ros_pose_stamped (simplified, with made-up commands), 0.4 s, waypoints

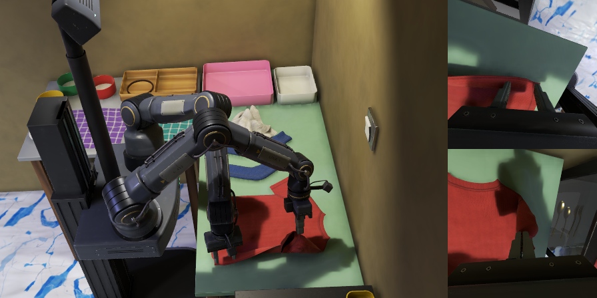R 569 -183 108, 2 -29 -96, 15 -94 29, 2. L 331 -219 29, 0 0 -100, -98 -21 0, 45. Base. Camera 391 -1149 1368, -3 73 -68, 100 -2 -6
right_pose: {position: {x: 0.5693, y: -0.1832, z: 0.1081}, orientation: {x: 0.986, y: 0.078, z: -0.003, w: 0.147}}
right_gripper: {position: 0.0018}
left_pose: {position: {x: 0.3308, y: -0.2191, z: 0.0290}, orientation: {x: -0.779, y: 0.627, z: 0.001, w: 0.001}}
left_gripper: {position: 0.0452}
base: {forward: 0.0000, left: 0.0000, turn_left: 0.000}

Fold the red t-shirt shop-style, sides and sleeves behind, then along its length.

right_pose: {position: {x: 0.5692, y: -0.1833, z: 0.1081}, orientation: {x: 0.986, y: 0.078, z: -0.003, w: 0.147}}
right_gripper: {position: 0.0043}
left_pose: {position: {x: 0.3311, y: -0.2206, z: 0.0188}, orientation: {x: -0.769, y: 0.639, z: 0.002, w: 0.000}}
base: {forward: -0.0001, left: -0.0002, turn_left: 0.000}
